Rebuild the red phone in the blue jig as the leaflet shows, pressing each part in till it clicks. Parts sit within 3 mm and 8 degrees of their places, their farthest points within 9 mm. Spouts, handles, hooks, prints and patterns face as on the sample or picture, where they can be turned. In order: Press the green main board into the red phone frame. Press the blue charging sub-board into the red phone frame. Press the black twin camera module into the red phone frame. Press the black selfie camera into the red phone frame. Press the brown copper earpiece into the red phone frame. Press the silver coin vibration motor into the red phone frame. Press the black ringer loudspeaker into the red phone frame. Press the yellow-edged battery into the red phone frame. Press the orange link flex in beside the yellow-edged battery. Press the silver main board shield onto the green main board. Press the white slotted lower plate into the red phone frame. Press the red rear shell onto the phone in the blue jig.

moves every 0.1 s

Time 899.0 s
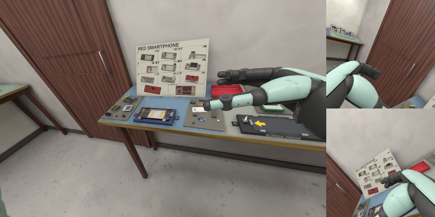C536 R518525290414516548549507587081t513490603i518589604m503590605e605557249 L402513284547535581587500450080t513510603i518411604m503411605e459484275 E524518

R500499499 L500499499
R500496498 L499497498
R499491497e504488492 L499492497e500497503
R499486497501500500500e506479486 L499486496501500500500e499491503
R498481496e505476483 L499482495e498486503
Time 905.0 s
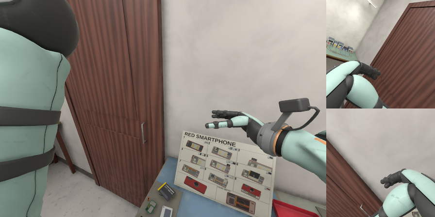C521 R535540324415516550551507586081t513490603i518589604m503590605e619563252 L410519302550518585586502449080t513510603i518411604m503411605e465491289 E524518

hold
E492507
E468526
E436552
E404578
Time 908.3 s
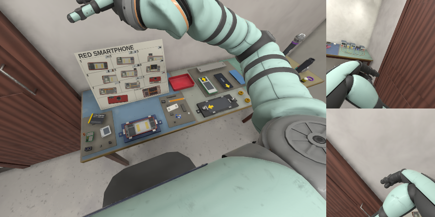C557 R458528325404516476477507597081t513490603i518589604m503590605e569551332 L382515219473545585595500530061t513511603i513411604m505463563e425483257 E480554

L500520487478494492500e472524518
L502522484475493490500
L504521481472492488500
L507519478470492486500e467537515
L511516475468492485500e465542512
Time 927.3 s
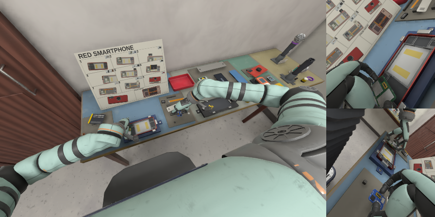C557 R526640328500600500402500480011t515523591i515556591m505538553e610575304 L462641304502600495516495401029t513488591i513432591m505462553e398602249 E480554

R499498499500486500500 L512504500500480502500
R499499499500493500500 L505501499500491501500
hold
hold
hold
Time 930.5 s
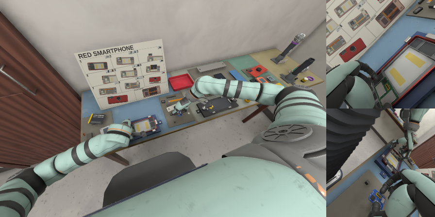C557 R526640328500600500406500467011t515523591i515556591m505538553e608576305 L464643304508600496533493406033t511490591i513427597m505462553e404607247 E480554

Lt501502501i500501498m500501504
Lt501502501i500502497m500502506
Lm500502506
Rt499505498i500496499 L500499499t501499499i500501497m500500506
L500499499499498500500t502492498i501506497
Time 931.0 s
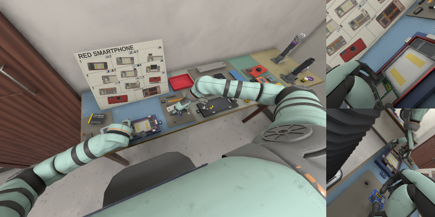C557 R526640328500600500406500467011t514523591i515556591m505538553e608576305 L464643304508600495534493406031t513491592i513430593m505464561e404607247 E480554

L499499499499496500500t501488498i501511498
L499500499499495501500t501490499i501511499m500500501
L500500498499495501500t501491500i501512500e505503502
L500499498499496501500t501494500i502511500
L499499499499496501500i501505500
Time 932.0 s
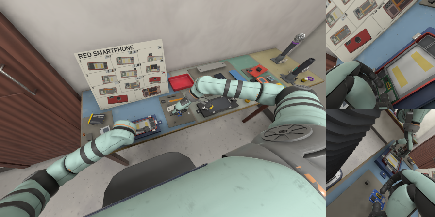C557 R526640328500600500406500467011t513523591i514556592m505538553e608576305 L464644304507599492550490414005t514475591i515450591m505464562e410612247 E480554

L499500499500496501500t500496500
L499500498500495501500t500501500i500501500
L499500498499495501500t500499499i500503499m500500499
L500502499t500501500i500501500m500499500
L500504499t500497499i500502499m500500499
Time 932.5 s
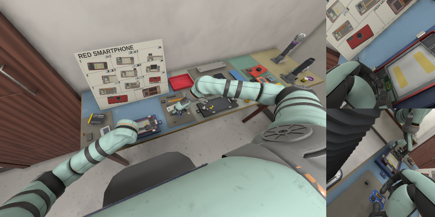C557 R526640328500600500406500467011t513523591i514556592m505538553e608576305 L464645304506599491556489418002t515473590i515452591m505464562e414614246 E480554

L499506499t500498500i500498501m500500501
L499508498i499497502
L500511498i499496503
L500513498t500500501i499495504
L500513498t500500501i499496504
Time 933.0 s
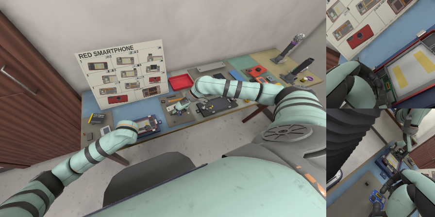C557 R525640329500600500406500467011t513523591i514556592m505538553e607576307 L463646305505600493556491418000t514471589i516453588m505464563e413614247 E480554

L500513498498500499500t501497500i500499503m500500498
Li500500502m500500497
Lt501496500
Rt501505498i501495498 L501511498m500500498
R496499499 L501501497t500502502i499495504e500499502
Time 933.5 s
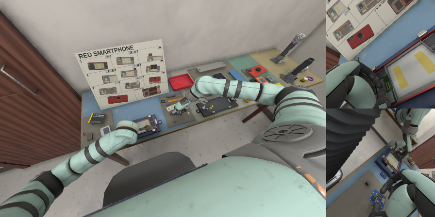C557 R525640329500600500406500467011t514523591i514556592m505538553e607576306 L463646305505600493557491418000t515468588i516454587m505464560e413614247 E480554

R492499498500500499500 L500490497498502499500t499509503i498488505m500500501
R489498496 L491484495499511499500t499515502i498485503m500500502
R486497493501500499500 L482483491501521498500t499511500i498488501
R483497491502500498500 L477488488502527498500t499508500m500500502
R481498491501500498500 L475493487503529498500
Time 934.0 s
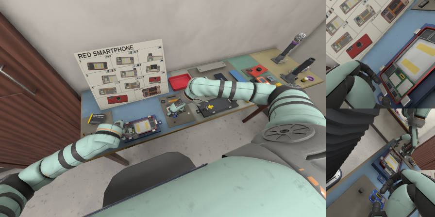C557 R518640325503600501406503467011t514523591i514556592m505538553e604578308 L456640300505600493527492404020t514483590i514438592m505464562e398605244 E480554

R479499492501500498500 L475496488503530498500
R479499492501500498500 L475498489502530499500e458459478
R479498492501500498500 L475498490502529499500
R479498492501500498500 L476498490502530498500
R480499491501500498500 L476499489502530498500
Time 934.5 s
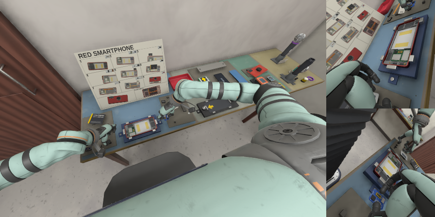C557 R507640321507600503406507467011t514523591i514556592m505538553e596582313 L442639295503600495470496405021t513484591i514437592m505464562e377584231 E480554

R480499491501500498500 L475499488502530499500
R479499491501500498500 L475498489502530499500
R479499491501500498500 L476498489502529499500
R481499492501500498500 L476499490502529499500
R482500493 L475500491501529500500
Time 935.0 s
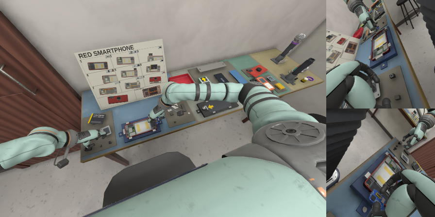C557 R496640317511599504406512467011t514523591i514556592m505538553e585585318 L429639289501600498423499436021t513484591i514437592m505464562e370562226 E480554

R484501493500500499500 L475500491501529500500
R487502494500500499500 L476500490502529500500
R491503495501500499500 L478503490502528500500
R495503496 L482506490501525500500
R498501498 L490504494501515500500
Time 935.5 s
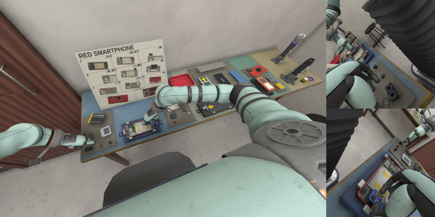C557 R490642315513599505406514468011t514523591i514556592m505538553e578588319 L417642284500600500402500480021t513484591i514437592m505464562e369560224 E480554

L498500498500505500500
hold
R501499499
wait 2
L501499500
hold
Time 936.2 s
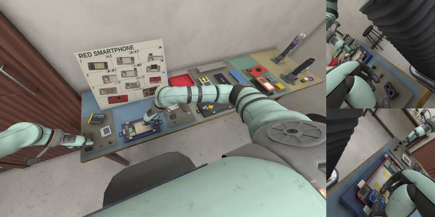C557 R490642315513599505406514468011t514523591i514556592m505538553e578588319 L417642284500600500402500482021t513484591i514437592m505464562e369561225 E480554

hold
R501502500499500499500
R502504500498499499500 L502500499
R502503499 L502504497
L503508496
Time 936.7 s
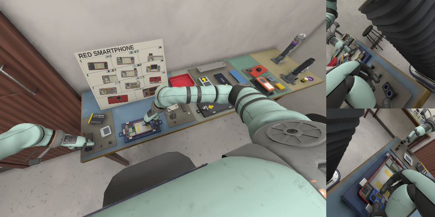C557 R490644315514599503407514467011t514523591i514556592m505538553e577589319 L417644284500600500402500482021t513484591i514437592m505464562e369562225 E480554

L502508497500499501500
R502500499 L501506498
L501503499
hold
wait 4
L502498499
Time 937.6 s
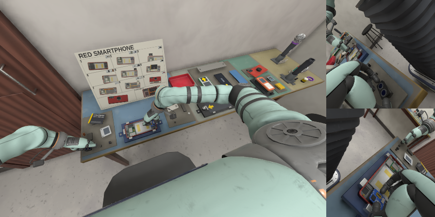C557 R490644315514599503407514467011t514523591i514556591m505538553e578589319 L417646283499600500402499481021t513484591i514437592m505464562e370563225 E480554

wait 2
L501498500
hold
Rt501503499i501496499 Lt501497500i501503500
Rt500501500i500499500 Lt501491500i501508500
Rt500499500i500501500 Lt501495500i500501500
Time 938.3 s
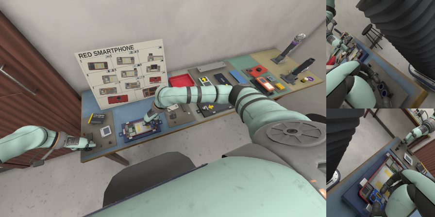C557 R490644315514599503407514467011t514523591i515556591m505538553e578589319 L417646283499600500402499481017t514481591i514440592m505464562e370563225 E480554

Ri500502500 Lt500497499i500502499m500500498
Rt500497500i500503500 Lt500498498i500503498m500500497
R501499500 Lt500499499
Rt499498500 Lt500498499m500500497
R501496500t499498500 Lt500497499i500503499m500500497
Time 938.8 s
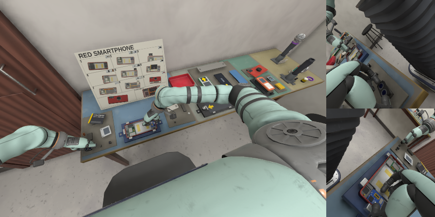C557 R491644315514599503407514467015t514521590i514559591m505538553e578589319 L417646283499600500402499481015t514480590i514441591m505464559e370563225 E480554

R501494499 Lt500496499
Rt500499500m500499503 Lm500500498
Rm500499506 Li500504499m500500498
Rm500499506 Lt501496499m500500498
Rm500500505 Lm500500498
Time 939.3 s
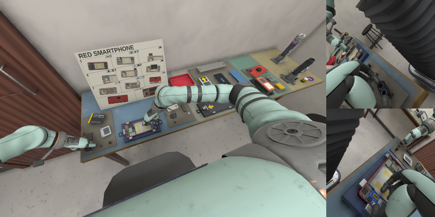C557 R491643315514599503407514467015t514520590i514559591m505536558e578588319 L417646283499600500402499481015t514480590i514441591m505464555e370563225 E480554

R501498500499498500500t501503500i500497500m500500504 L501498499
R501499499498488500500t501505500i500495500 L501494499
R500499499497477501500 L501490499t500495499i501504499m500499499
R500499499496472502500i500495500 L501486500500499500500
R501499499496471502500i501495500 L500484500500496500500
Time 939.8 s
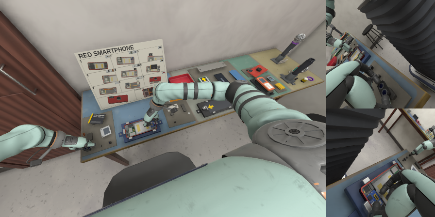C557 R490643315512599502421511440008t515524591i515554592m505536562e574587321 L417643283499600500402499480015t514479591i514441591m505463554e369561224 E480554

R501499499496471502500t500502500i501495500 L500489499500491500500
R500499499497471502500t500502500i501495500 L501495499500488500500
R501499499497471502500t500503500i500497500 L501498499500492499500
R501498499498471502500t500503500
R501499499498471502500t500503500
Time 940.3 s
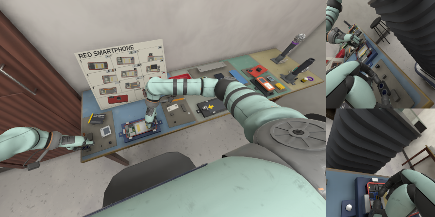C557 R490643314506600501465503406002t515528591i515548592m505536562e563586324 L417640283500600500406500467015t514479591i515441591m505463554e369558221 E480554

R500499499498471502500t500501500
R500499499499472502500t500501499i500497499
R501500499499472502500t500501500i500499500
R502501499499471502500t500502499i500499499
R502502499499474502500t500504498i500497498m500500498
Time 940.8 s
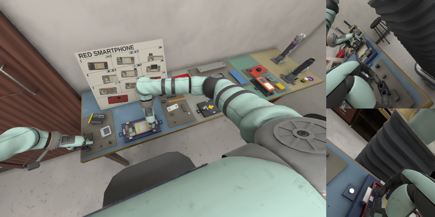C557 R490644314501600500520500402000t515530590i515547591m505536562e551584325 L417640283500600500406500467015t514479591i515441591m505463554e369558221 E480554

R501503499500485501500t500501500i500501500m500500501
R501504499501495500500
R501505500
R502507500
R502509500
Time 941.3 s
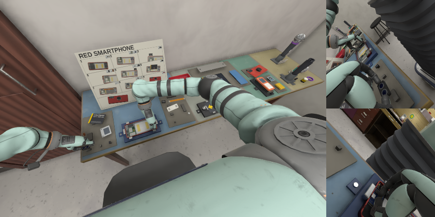C557 R490646314501600500534500406000t515532589i516547590m505536563e548585325 L417640283500600500406500467015t514479591i515441591m505463554e369559222 E480554

R502512500t500501500i500499501m500500499 L501499500500499501500
R502512500t500503500i500497501m500500497
L501499501500500500500
Ri500498502m500500497
Rm500500497
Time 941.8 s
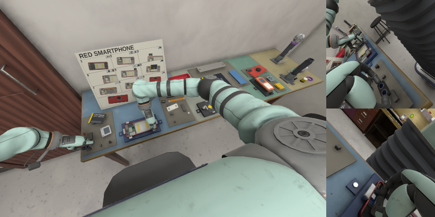C557 R490646315501600500534500406000t515533587i516546587m505536560e547585326 L417640284500600500406500467015t514479591i515441591m505463554e369559223 E480554

hold
hold
Rm500500497 L501498502
L500499503
hold
Rm500500498
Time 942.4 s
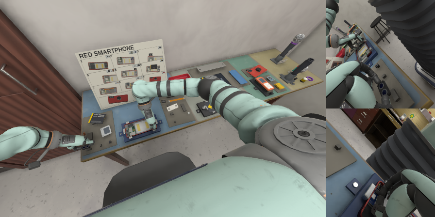C557 R490646315501600500534500406000t515534587i516546587m505536554e547585325 L417640284500600500406500467015t514479591i515441591m505463554e369559223 E480554

hold
hold
R502500502t500500502i499500503m500501500 L508499506e501499509
R503490502500501500500t500496503i499503504m500500503 L517499512
R512483505500506501500t500492503i499507503m500501506 L525498517
R524481509500512501500t500492502i499508502m500500507e532493505 L531498518
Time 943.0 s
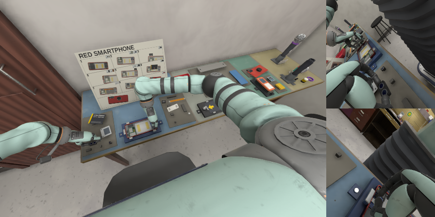C558 R494642315500600501528500404002t515529590i515550591m505537558e552583325 L426640289500600500406500467015t514479591i515441591m505463554e370560228 E480554

R534487512500517500500t500494501 L534497519
R541493514500520500500m500500503 L535497520501500499500
R543496516499522500500i500501500 L535498521
R543499517499522500500 L534499521
R543500518500521500500 L533500521
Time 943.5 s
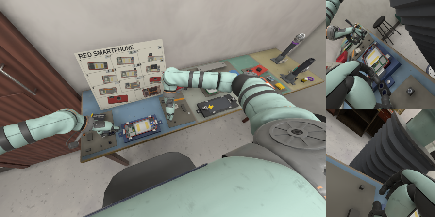C557 R515639325500600500488500401008t515525591i515554592m505537562e578580323 L444640301501600500406501467015t514479591i515441591m505463554e375566245 E480554

R543500517500522499500 L534500521
R543500516500522499500 L533499521
R541502516500521500500 L531499519501500499500
R534505513500517500500 L525501515
R525507509500512500500 L517503510
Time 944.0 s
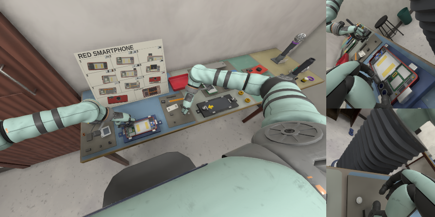C557 R536641333500600500453500412008t515525591i515554592m505537562e598575314 L459641312501600500406501467015t514479591i515441591m505463554e385571260 E480554

R513504504500507500500 L508502505
R503501500
hold
hold
L500499498
hold
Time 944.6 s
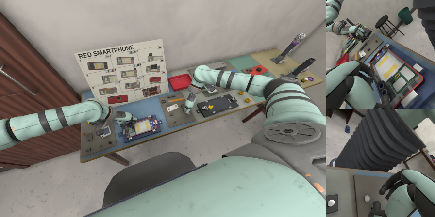C557 R539642334500600500449500414008t515525591i515554592m505537562e601575312 L461641313502600501406502467015t514479591i515441591m505463554e387572261 E480554

L500500498
L500503498499500499500
L500505498
L499504498499499500500
R500498499 L499503499
